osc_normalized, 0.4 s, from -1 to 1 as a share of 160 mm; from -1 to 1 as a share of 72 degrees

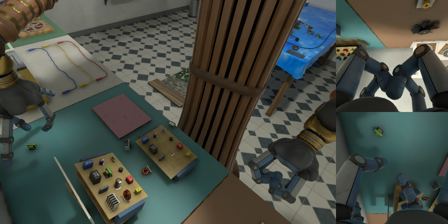R 618 -397 148, -1 0 -100, -57 82 0, 35, tips 0 -27 179, 146 0 157, 0 27 179, -146 0 158. L 400 273 138, 73 -25 -63, -18 82 -54, 0, tips 0 5 97, 6 -5 109, 0 -13 126, -9 4 120. Base. Camera 736 166 652, -61 -36 -70, -56 83 6

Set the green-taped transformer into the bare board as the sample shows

[0.143, -0.336, -0.364, 0.001, 0.005, 0.060, 0.64, 0.000, 0.000, 0.000, 0.000, 0.000, 0.000, 0.000, 0.000, 0.000, 0.000, 0.000, 0.000, 0.000, 0.000, 0.000, 0.000, 0.000, 0.000, 1.00, 0.000, 0.000, 0.000, 0.019, -0.006, 0.006, 0.000, 0.000, 0.000, 0.000, 0.000, 0.000, 0.000, 0.000, 0.000]
